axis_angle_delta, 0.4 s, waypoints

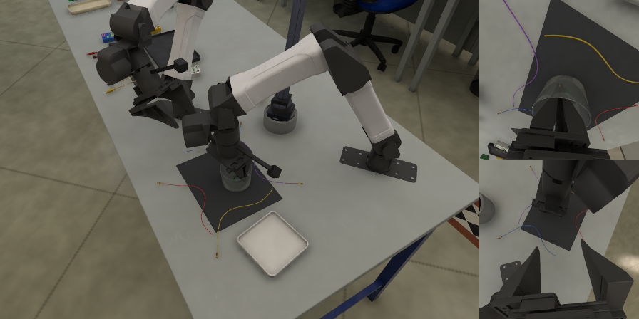R 225 -188 154, 19 53 -83, 98 -7 17, 75. L 252 -21 17, -17 -3 -98, 90 -40 -14, 3. Camera 750 179 697, -61 -26 -75, -37 93 -1

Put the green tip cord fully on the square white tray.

right position: 0.0 0.0 0.0
left position: -0.2 0.3 0.8; rotation: 0.87 0.50 0.00 1.2; gripper: 0.0
